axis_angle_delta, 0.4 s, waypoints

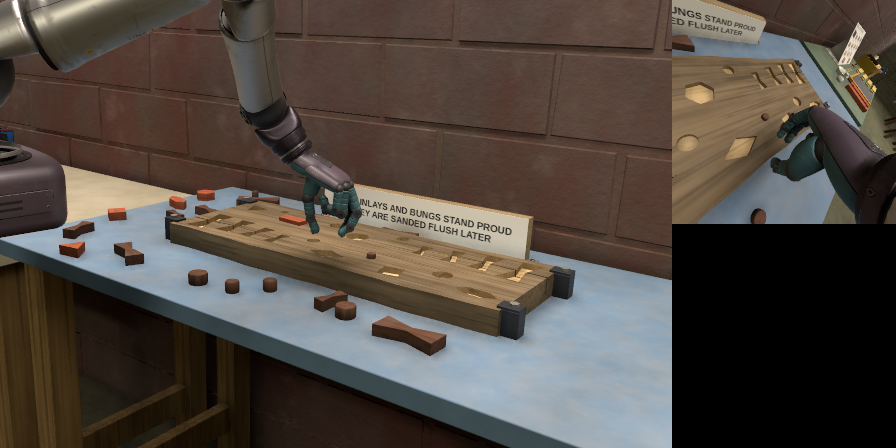R 608 -69 106, 1 0 -100, 65 -76 1, 32, tips 15 22 125, 24 70 125, 6 70 125, -10 40 66, -21 39 60. Base. Camera -226 -942 444, 67 69 -27, 72 -69 3

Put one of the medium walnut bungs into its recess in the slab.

position: -13.8 6.9 -1.3; rotation: 0.24 0.97 -0.01 0.4; gripper: 3.2; thumb: 0.0 0.1 0.0; index: 0.0 -0.1 0.0; middle: 0.0 0.0 0.0; ring: 0.0 0.0 0.0; little: 0.0 0.0 -0.1
base: 0.0 0.0 0.0
